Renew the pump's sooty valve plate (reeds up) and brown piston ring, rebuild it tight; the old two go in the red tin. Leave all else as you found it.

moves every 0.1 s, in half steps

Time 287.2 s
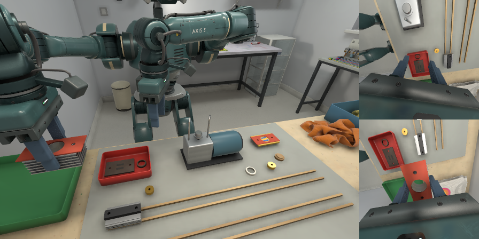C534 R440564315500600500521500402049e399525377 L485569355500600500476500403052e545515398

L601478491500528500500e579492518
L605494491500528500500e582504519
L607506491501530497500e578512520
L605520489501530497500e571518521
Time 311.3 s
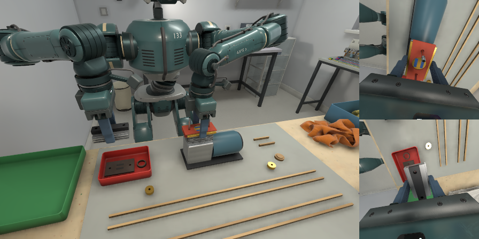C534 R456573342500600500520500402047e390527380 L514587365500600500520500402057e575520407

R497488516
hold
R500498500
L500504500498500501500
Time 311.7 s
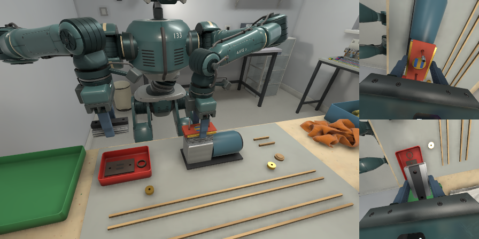C534 R455570345500600500520500402047e389526381 L514587365500600500520500402057e575520407

hold
L500504500498500501511
hold
hold
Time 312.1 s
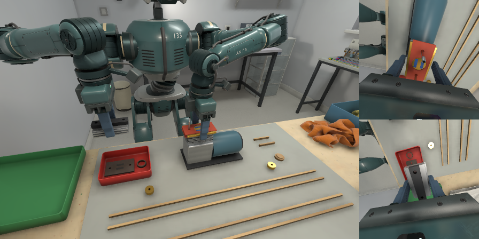C534 R455570345500600500520500402047e389526381 L514588365500600500520500402068e575520407

hold
hold
L500488500
L500470500
L500442500
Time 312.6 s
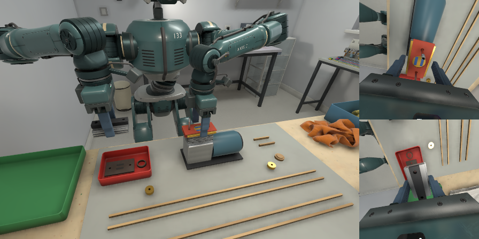C534 R455570345500600500520500402047e389526381 L514584365500600499520499402068e575519407

L501424502e498466511
L503418501500496500500e497460514
L510424498501490502482e499464515
R512498504 L531444493501482502500
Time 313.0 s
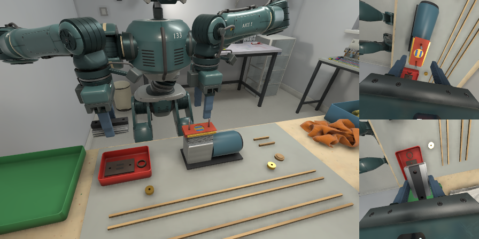C534 R455570345500600500520500402047e389526381 L515567364500600499524500403059e575511410

R527498509 L557470488500476500500
R554496519 L583500482502470499500
R575494526 L597522479502466499500
R588494530 L603538479500464500500e546520528
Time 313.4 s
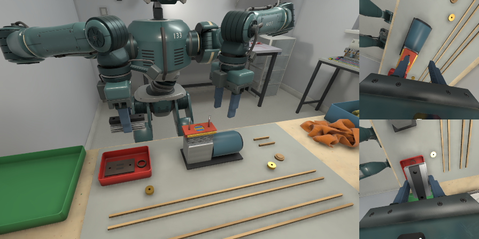C534 R467570349500600500520500402047e396525378 L533568360500600500546500411050e583513415

R593492532500498500500 L599546481499464498500e542522527
R593492532 L595552480499464498500e536526523
R595494531 L593558481500464500500e532532518
R595494531500500500500 L589562482500462500500e528530518
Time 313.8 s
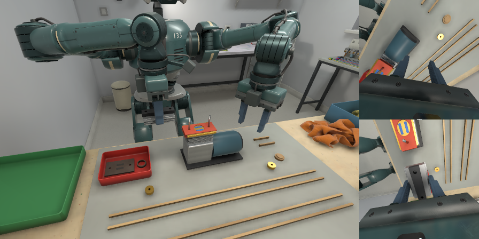C534 R487569356500600500521500402047e411523374 L553580356500600500568500426050e591518420

R593492532 L586566484500462500500
R588494532 L581570483499464498500
R581494528 L577576483499464498500
R561496520 L567582486500466500500
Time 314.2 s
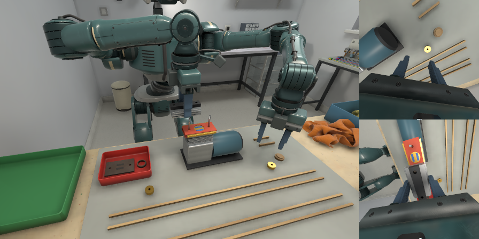C534 R505567362500600500521500402047e429521373 L570595352500600500585500447050e595526422

R539496513 L555582488498468501500e505534496
R519498506 L533566492497474499500
L514544497499476498500
L504522499499448498500
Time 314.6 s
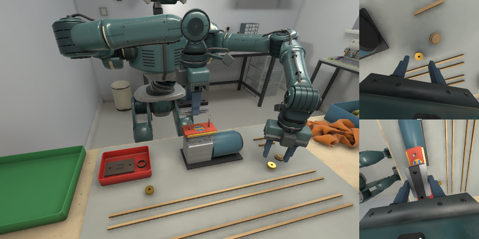C534 R509567363500600500521500402047e434521374 L576608351500600500594500467050e595532421

L500506500498416501500
L498500501498398501500e497490497
L500500500500394500500
L499498498500394500500
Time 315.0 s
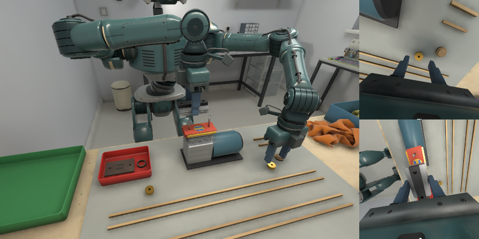C534 R509567363500600500521500402047e434521374 L576608351500600500596500529050e595531420

L500498500500392500500
L501500502498392501500e497488497
L500500500497394499500
L498498501499394498500
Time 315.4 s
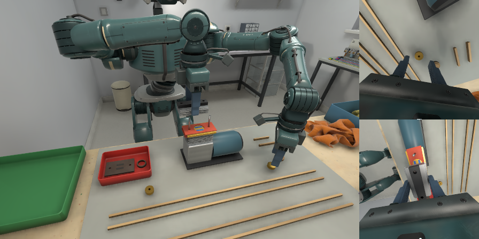C534 R509567363500600500521500402047e434521374 L576608351500600499547500588050e594529420

L498500501500400500500
L500500500500436500500
L500500500500476500500
L500500500
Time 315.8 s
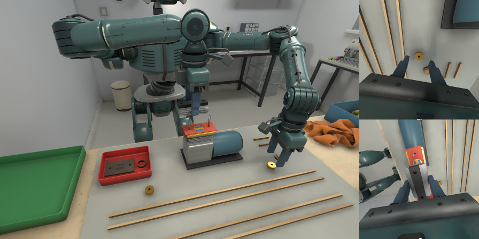C534 R509567363500600500521500402047e434521374 L576608351500600500501500600050e594529420

hold
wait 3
R514506503 L500516500
R528512507 L500532500e495508493
R532520507501498502500 L500540500
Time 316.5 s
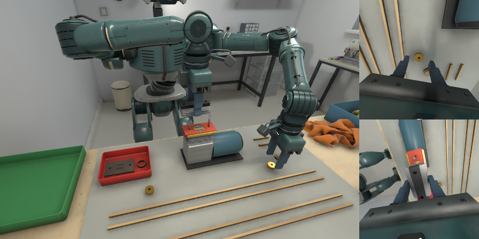C534 R511569364500600500521500402047e436521374 L576611351500600500502500600050e594530419

R525524506 L502538499
R514522503 L500532500
R504516501 L500520500498500501464
R500510500 L499508498
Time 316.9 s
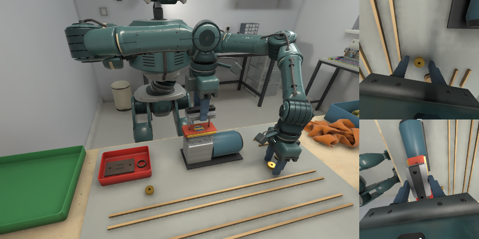C534 R515573365499600500522500402047e440523374 L576618351500600500502500600050e593533418

R500508500 L500502500500500500500
hold
hold
hold
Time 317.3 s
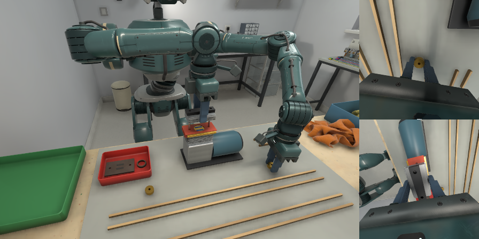C534 R515574365499600500522500402047e440524374 L576618350500600500501500600025e593533418

hold
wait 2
R500512500 L500496500
R500526500 L500488500
R497538499 L500472500
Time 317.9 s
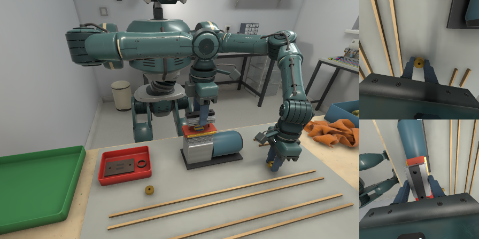C534 R515578365499600500522500402047e440525374 L576616351500600500502500600025e593533418

R499538498 L501454502
R499530498 L501436508
R499520498 L502422518e514458527
R500512500 L503412531e521454539
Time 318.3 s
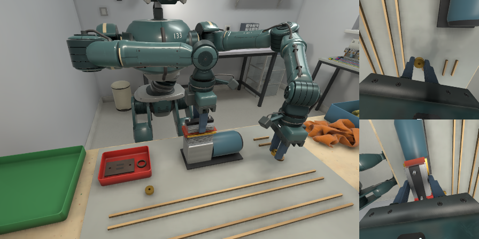C534 R515584365500600500522500402047e439529373 L576602353500600499502501600025e595527422

R499508498 L505408543e524454549
R499504498500500500500 L506406547e524456553
L507410549
L507412549
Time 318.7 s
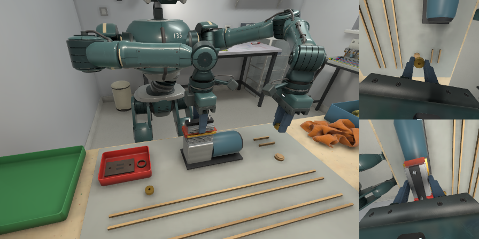C534 R515584365500600500522500402047e439529373 L578582363500600499502501600025e601518433

L506418547
L504438535
L504462522
L502482510
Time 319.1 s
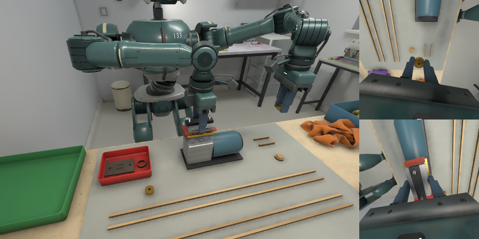C534 R515584365500600500522500402047e439529373 L579571370500600499502501600025e604514441

hold
hold
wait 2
R500504500500500500511
hold
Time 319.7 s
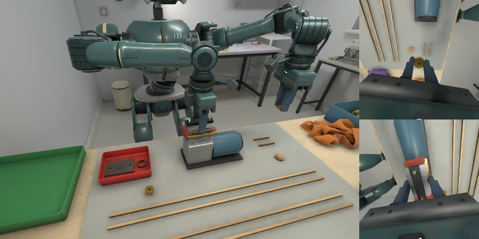C534 R515584365500600500522500402050e439529373 L579570370500600500502500600025e604514441

hold
hold
R498498501
R500488500
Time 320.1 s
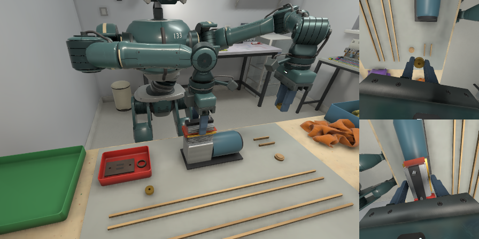C534 R515584365500600500522500402058e439529373 L579570370500600500502500600025e604514441

R500472500
R501448502
R498432501
R493434494500494500500
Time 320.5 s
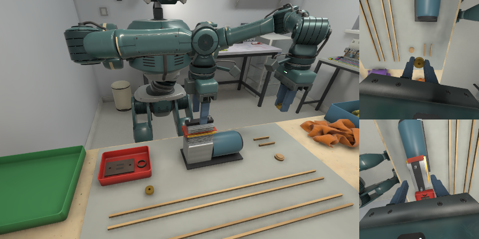C534 R515573364500600500522500402058e439524374 L579570370500600500502500600025e604514441

R484450487500488500492
R462474467500480500500
R443496449500472500500e453498494 L497500499500498500500
R430518438500466500500 L482498498500496500500
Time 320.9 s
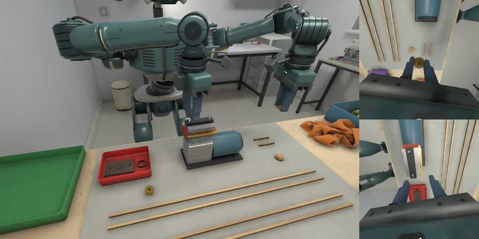C534 R506569356500600500538500407050e434522373 L578571370500600500501500600025e604514441

R427534435500466500500 L463496499500496500500e490486489
R427546435500464500500 L435494496500492500500e481478477
R430554438500464500500 L408494493500488500500e472476465
R434562443499464498500 L393492492500486500500e463474458
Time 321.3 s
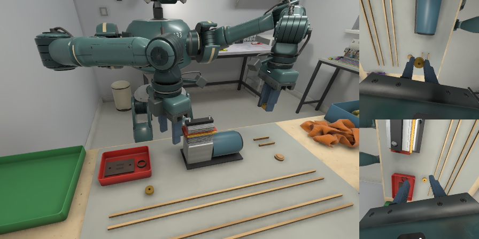C534 R491579343500600501561501420050e422527372 L563570369501600500494500600025e600510437

R438570446497464499500 L388492492501486502500e458474454
R444576452498464501500 L388490492499486503500e451472454
R453584458498464501500 L389492494498486501500
R464590466500466500500 L391492493498486501500
